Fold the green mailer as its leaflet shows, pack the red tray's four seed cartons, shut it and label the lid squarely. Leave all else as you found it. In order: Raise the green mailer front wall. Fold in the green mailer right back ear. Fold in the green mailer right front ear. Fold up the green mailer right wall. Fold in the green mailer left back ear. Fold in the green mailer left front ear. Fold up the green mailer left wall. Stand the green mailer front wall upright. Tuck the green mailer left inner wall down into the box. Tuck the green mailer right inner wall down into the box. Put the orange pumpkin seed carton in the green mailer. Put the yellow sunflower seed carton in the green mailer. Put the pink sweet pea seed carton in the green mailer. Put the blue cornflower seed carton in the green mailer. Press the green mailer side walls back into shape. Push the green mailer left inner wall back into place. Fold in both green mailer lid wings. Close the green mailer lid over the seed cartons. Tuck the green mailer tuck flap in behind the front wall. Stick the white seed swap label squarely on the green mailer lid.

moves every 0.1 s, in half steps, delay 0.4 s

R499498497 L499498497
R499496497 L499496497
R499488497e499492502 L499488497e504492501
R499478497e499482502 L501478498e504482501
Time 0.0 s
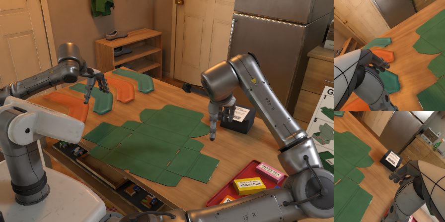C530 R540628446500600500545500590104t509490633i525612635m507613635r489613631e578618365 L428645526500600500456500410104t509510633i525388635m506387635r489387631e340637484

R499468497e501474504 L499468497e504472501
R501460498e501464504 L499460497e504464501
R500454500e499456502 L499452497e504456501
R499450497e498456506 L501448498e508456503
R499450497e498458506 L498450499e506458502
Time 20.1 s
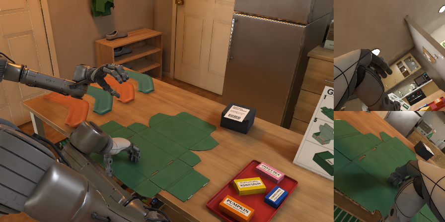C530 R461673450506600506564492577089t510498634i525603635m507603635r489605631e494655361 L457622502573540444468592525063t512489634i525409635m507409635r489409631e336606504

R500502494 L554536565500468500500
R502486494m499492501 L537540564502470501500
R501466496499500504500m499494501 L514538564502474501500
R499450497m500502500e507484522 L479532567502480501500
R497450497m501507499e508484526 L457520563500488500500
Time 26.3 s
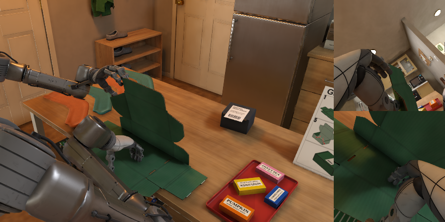C530 R463672451504600503569495572091t510498634i525604636m508606636r489604631e494654364 L455623495569541441469591527060t513486634i525409635m506409635r489409631e337606504

Rm499491501 L483526477
Rt499496500m499490501 L497508490t499504500
Rm499488501 L522478516
Rt499496499m499488500 L543450540t499503500
Rm499487500 L557440556
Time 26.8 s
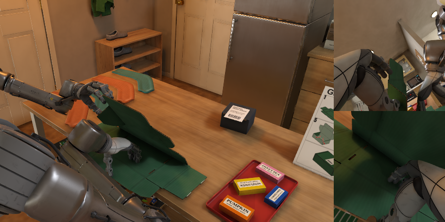C530 R462673449506600505569492572090t510501634i525603636m508610635r489604631e493655363 L443634482569541440469591527060t513485634i525409635m506409635r489409631e324610500

L561444561
Rm499489500 L566454565
Rm499489501 L568464568
L569480568500492500500t500499501
L569492568500484500500t500498500
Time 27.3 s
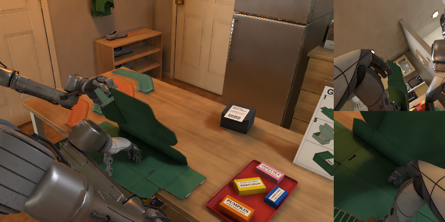C530 R462673450506600505568492572090t510498634i525603636m507606635r489604631e493655363 L449628488568541440469591527065t512491634i525410635m506409635r489409631e331608503

Rm499491501 L569502570503476499500
L568512568503470499500e560512493
L564524565502466501500e553520489
R498508495t500499500 L559532561500466500500e550530483
R498492495 L542538561500470500500
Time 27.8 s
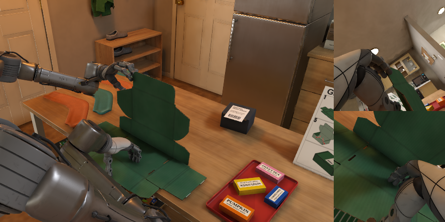C530 R462673450506600505568492572089t510498634i525603636m507603635r489604631e493655363 L466622507571541442468591525064t512490634i525410635m506409635r489409631e351606505

R498470495m500492501 L522538565502474501500
R499454497m500500501 L489530570502480501500
R499450497t500501500m500507500 L462518567502486501500
R499466497m500508499 L465508545
L486500516
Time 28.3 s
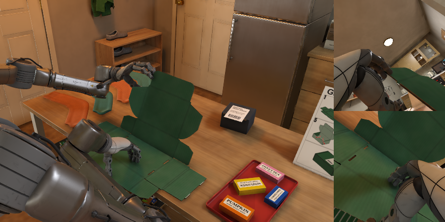C530 R462672449506600505568492572087t510497634i525603636m506598636r489604631e493654364 L482629525583540462463591516063t512489634i525409635m506409635r489409631e364612502

Rt500501500 L501498498500498500500
hold
hold
R499498497
B492500500
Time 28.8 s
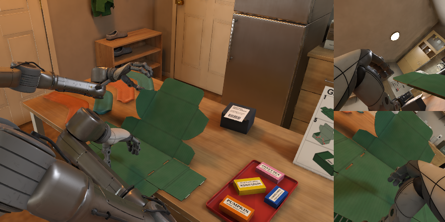C530 R461664449505600504569493572089t510498634i525603636m506603635r489604631e493653368 L478634539587541471461591513063t512489634i525409635m506409635r489409631e368614501

B477500500
B462500500
L490486486 B454500500
B454500500
B464500500
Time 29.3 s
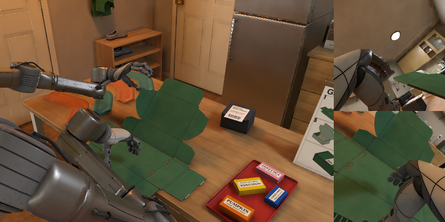C530 R461664449505600504569493572089t510499634i525603636m506603635r489604631e492653367 L478634539587541472461591512063t512489634i525409635m506409635r489409631e366614500

B481500500
hold
hold
hold
hold
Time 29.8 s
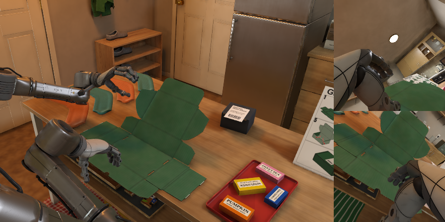C530 R446663431506600505569492572089t510499634i525603636m506603635r489604631e478653351 L462632521587541472462591513063t512489634i525409635m506409635r489409631e353614484

hold
hold
hold
hold
hold
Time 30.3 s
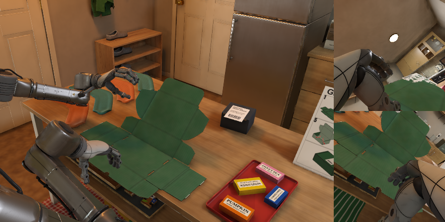C530 R447664432505600504569493572089t510499634i525603636m506603635r489604631e478653350 L463634522587541472461591513063t512489634i525409635m506409635r489409631e352614483

hold
R504504495512500489500t500503500i500498500m501497500r500497500 L495504477506506513500t500503500i500498500m500498500r500498500
R510510495524498479500t501505500i500495500m501495500r500495500 L492514461513512524500t499506500i500494500m500494500r500494500
R513512494527498476500t501505500i500492500m500495500r500495500 L488516454516514529500t499509500i500491500m500491500r500491500
R513512494527498476500t501505500i500496500m500495500r500495500 L487518451515516531500t498510500i500489500m500489500r500489500
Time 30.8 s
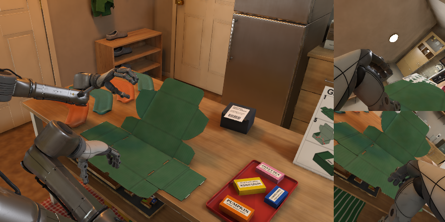C530 R447664432505600504569493572089t510499634i525603636m506603635r489604631e478653350 L463634522587541472461591513063t512489634i525409635m506409635r489409631e352614483

R512516496530498474500t501505500i500496500m500495500r500495500e520496467 L488518454515516531500t498511500i500489500m500489500r500489500
R512516496530498474500t500505500i500499500m500499500 L490518454515516531500t499509500i500491500m500491500r500491500
R514516496529498476500t501516500i499491500m500496500 L491520452515516531500
R514516496527498476500t500501500i500499500m500498500r500499500 L490520454515514531500
R514516496528498474500i500500499e512496477 L493520453515512531500
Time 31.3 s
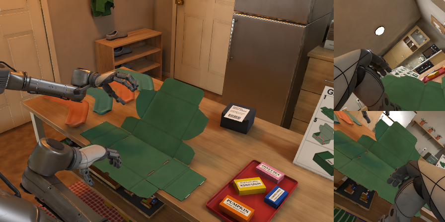C530 R449665432521595522565469570077t511504634i525596636m506598635r489598631e481653343 L461638513574559469447581525081t511497634i525400636m506400635r489399631e346607487

R514516496530498474500i500503500e512494483 L497522454517510531500
R515516499529498476500i500501500 L502526452517508531500
R520516505527498478500 L506528453517506531500
R530514519521498482500 L509532455519502532500
R534510529515498488500 L513532456519500532500
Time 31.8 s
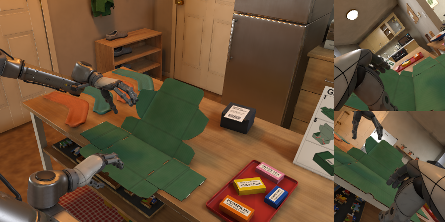C530 R454669432542578546552438558066t512511634i525593635m507593635r489594631e484653336 L457645502551581471431559543099t509506634i525391636m507391635r489391631e344596490

R524504521e513486513 L517534457519498530500
R510498508 L519534458519496530500
L517538457519496530500
L516540461520496528500
L510546472514496520500
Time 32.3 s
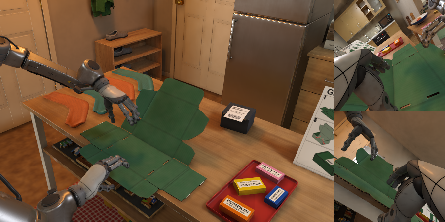C530 R460672437554558561538418544069t512509634i525594635m507593635r489594631e486652335 L458655491525595483420530552099t509506634i525391636m507391635r489391631e351584491

R500498500 L505548485507498509500
R507490509 L500542494503500503500
R513478517497500501500 L499528497
R512464515495500502500 L498512499
R507454509494500504500
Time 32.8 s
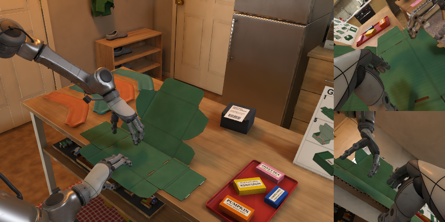C530 R462672438554557562538418543069t512509634i525594635m507593635r489594631e487651336 L462667482501600499414501552099t509506634i525391636m507391635r489391631e367574487

R509448510494500506500e519478513
R512450515494500506500e521476518
R518454521491500507500t501505501 Lm499500502
R524458527490500509500t501507501
R529466533490500509500t501509501
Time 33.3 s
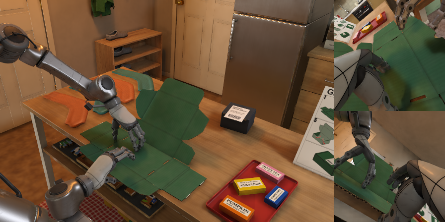C530 R464666441553560560540420546072t511505633i525594635m507593635r489594631e489648337 L462672481501600500414500552099t509506634i525391636m507391634r489391631e369578486

R529474538489500509500t502511501e517472525 Li501501500
R533484539488500511500t502513501e517472525
R534490541490500511500t502514501e513474524 Lm501500502
R533500539490500511500t502515500e509478522
R531506538490500509500t502515500 Lm502501502
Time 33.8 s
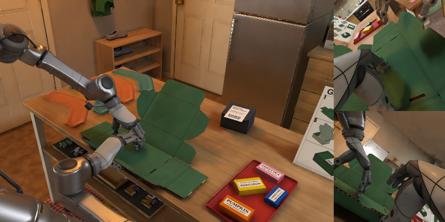C530 R469655446548569555545428552077t510501633i525594635m507593635r489594631e494642341 L462671482501600500414501551099t509506634i524391636m505391635r489391631e368578486

R527512533491500507500t502514500 L495510496
R524512527493500508500t502512500 Li499499500m503502501
R514508515
R501502498501500498500 Lm503503501
R474490470510500491500t501506500e496510488
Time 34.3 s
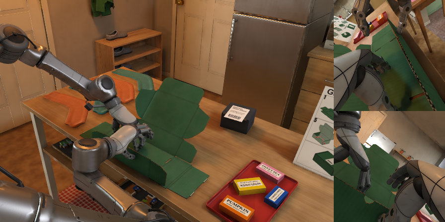C530 R478655456540579547551438560070t511507634i525594635m507593635r489594631e497636347 L462672482501600500414501551099t509506634i525392636m505390636r489391631e368578487

R452482443518502485500t501504500e491522476 Lm503504501
R438496428521500482500t500501500e482536466 Lm503504501
R439512430521500482500t500498500e478540465
R461514455t499496500 Lm504504501
Rt499493500 Lm504505501
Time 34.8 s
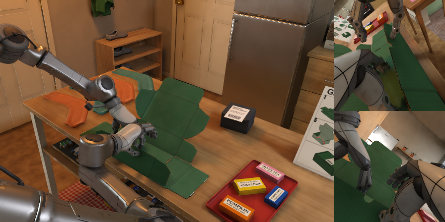C530 R478656457539580545552440561062t513515634i525594635m507593635r489594631e497636347 L462672482502600500414501551100t509506634i524391636m506390635r489391631e368578487

R497504497501500498500t499494500
hold
R499500497500500500500 Lm502505501
R499496491t500501500i500499500m500498500r500498500
R506488453t501504500i500495500m500495500r500495500
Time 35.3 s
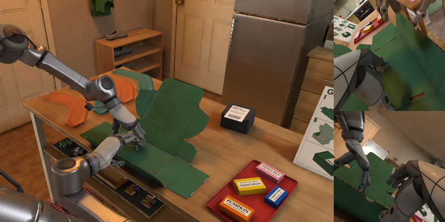C530 R468655445548568555545427552064t513514634i525594635m507593635r489594631e493643341 L462672482501600500414501551099t509506634i524391636m506390635r489391631e368578487

R513480413r500495500e528488431 L494508494
R518476394502498501500t501504500i500495500m500495500r500495500e536478413 L496498480m501505502
R521478395501498504500t501504500i500495500m500495500r500495500e535472404 L500488462
R535486411497496516500t501504500e539458399 L507490443m500503501
R548494430493494527500t500504500m500499500e541440400 L512494428m499499500
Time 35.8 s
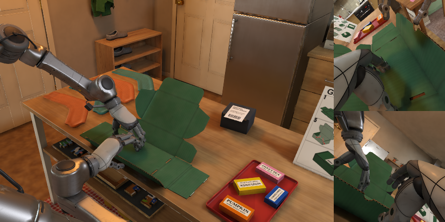C530 R468655441548568555545427552066t512510634i525592635m507592635r489592631e494643338 L462672482501600500414501551099t509506634i524391636m508390635r489391631e368578486

R553500451491494533500t501514498i500492499m500496499e540428408 L514500418500500500500m498497499
R552502465492494535500t499500500i500499500m500499500e536422421 L513498420m499496499
R552506473492494535500t500498500e531418428 L499500436m499497499
R549506475492494535500m500502501e525416433 L484500454498502499500
R551504475492494535500m500501500e520410437 L477498469
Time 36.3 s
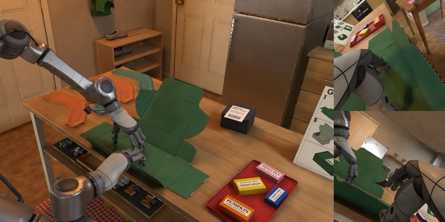C530 R476651417538574555550433555053t513516634i525585635m507585635r489586631e504633312 L464671471499600501414499552097t509506634i524391636m508395636r489391631e371574485

R550504479492494535500t500499500 L476498473
R551506486492492535500 L471498469500502500500
R554508497492492535500 L467498467500504500500
R557510518493490533500 L465498467i501501500
R560512542495488534500 L466498465
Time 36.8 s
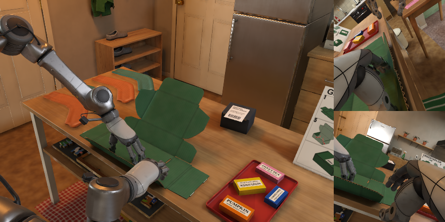C530 R489654410508586550565457562051t513518634i525584635m507585636r489585631e512612293 L463671456500600500414500552099t509506634i524391636m506391635r489391631e374570484

R559516567497486533500 L469500468500504500500
R559518586498486531500e528478590 L476500479
R560518597498486531500e530466614 L488498515
R557518598497486528500e528446634 L499494551
R550516589498486525500 L499496565
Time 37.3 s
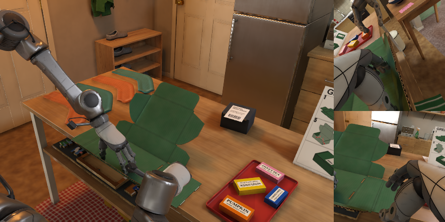C530 R502657412476587543569484571051t513517634i525584635m507585635r489585631e514596288 L455671447500600501415500553099t509506634i525392636m506391635r489391631e372566485

R545514579499490521500 L492498561499500502500
R540506561499492516500 L488498559
R525498532 L487500563
L487504557
L491512531
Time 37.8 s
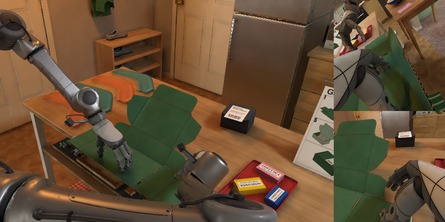C530 R516662435445576536560505580051t513517634i525584635m507585635r489585631e521584317 L453671453500600501416500555099t509506634i525392635m506391635r489391631e367567486

L497516509
hold
hold
L497510501501500503500
hold
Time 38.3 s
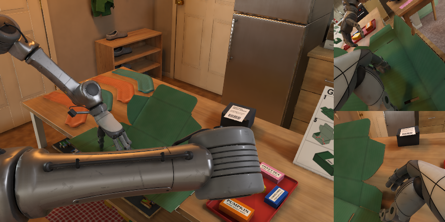C530 R522663443439571534557510582051t513517634i525584635m507585635r489585631e520574335 L451672467500600500416500555099t509506634i525392635m507391635r489391631e361571489

R497500501 Lm498501502
hold
R497500501
hold
Lm498501502
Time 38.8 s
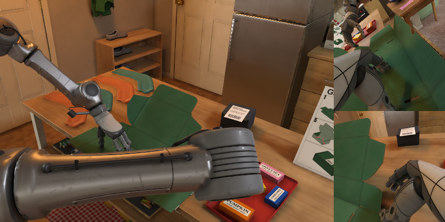C530 R521663443439572534557510582051t513517634i525584635m507585635r489585631e520574336 L451672467501600500417501555099t509506634i525392635m508391634r489391631e360573489

hold
R490502509498500499500 Lm497501502
R473510529496500494500 L498510499
R457514538494502494500
R447508524 Lm497500501
R448494497500500500500
R456482468505500504500
R459476452508500507500
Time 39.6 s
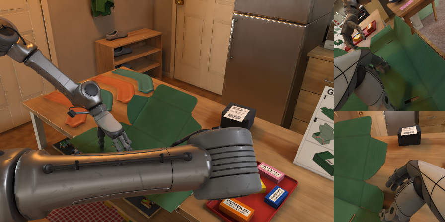C530 R519664446440573533557510582051t513517634i525584635m507585635r489585631e520575338 L451672467502600500417501555098t509506634i525392635m507392636r489391631e360573489

R457478447506500506500
R449484453
R440488465501502498500e496536450
R434488482499506489500i501496499e493546466
R436486508497510478500
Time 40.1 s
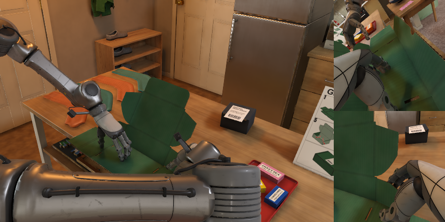C530 R507662443440572534558510581052t513517634i525586636m507585635r489585631e521584326 L451672467502600499417502556098t509506634i525392636m507391635r489391631e360573489

R444484534497510472500i501495499
R455486556499510472500
R470492570500510475500i500499500 Lm497499501
R482504572501510479500i500500501
R489516568501508484500i500501501
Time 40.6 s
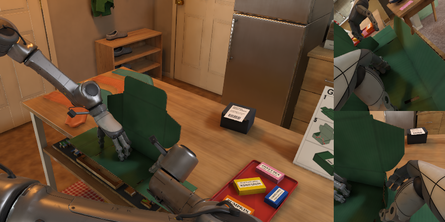C530 R495659436445575536561507579052t513517634i525586635m507585635r489585631e520595314 L451672467501600500417501556098t509506634i525392636m507392635r489391631e360573489

R495526558503504491500i500501501e481536561
R501530547504502495500i500502500e484528547
R502528537503502497500i500502500
R502522526i500502500
R500512513501502498500
